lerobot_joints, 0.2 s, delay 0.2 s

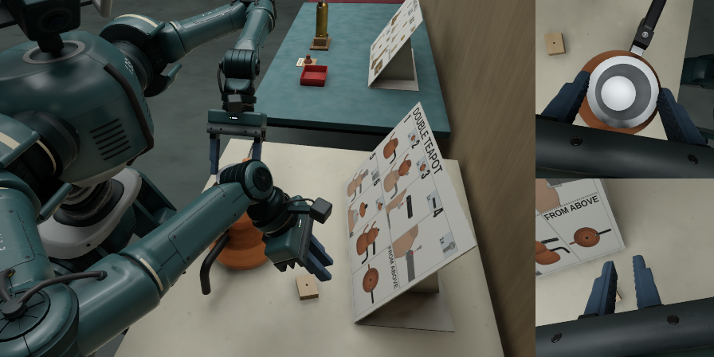R joints 95 42 -100 114 -124 73 78, 526 -147 187, 57 0 -82, 1 -100 1, 19. L joints 102 44 -97 131 -80 52 -5, 321 19 233, 0 -55 -84, -100 0 -1, 74. Torso joints 405. Base. Camera 543 -512 706, -21 72 -66, 97 23 -5
{"right_j1.pos": 94.7, "right_j2.pos": 42.0, "right_j3.pos": -99.8, "right_j4.pos": 113.9, "right_j5.pos": -124.2, "right_j6.pos": 73.4, "right_j7.pos": 78.5, "right_grip.pos": 18, "left_j1.pos": 102.2, "left_j2.pos": 44.1, "left_j3.pos": -97.0, "left_j4.pos": 131.3, "left_j5.pos": -80.0, "left_j6.pos": 52.2, "left_j7.pos": -4.9, "left_grip.pos": 67, "t1.pos": 405.2, "forward.pos": 0.0, "left.pos": 0.0, "turn_left.pos": 0.0}

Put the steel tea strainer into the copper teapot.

{"right_j1.pos": 94.7, "right_j2.pos": 42.0, "right_j3.pos": -99.8, "right_j4.pos": 113.9, "right_j5.pos": -124.2, "right_j6.pos": 73.5, "right_j7.pos": 78.5, "right_grip.pos": 18, "left_j1.pos": 101.6, "left_j2.pos": 44.3, "left_j3.pos": -97.6, "left_j4.pos": 131.6, "left_j5.pos": -81.3, "left_j6.pos": 51.7, "left_j7.pos": -4.6, "left_grip.pos": 58, "t1.pos": 405.2, "forward.pos": -0.2, "left.pos": 0.1, "turn_left.pos": 0.0}
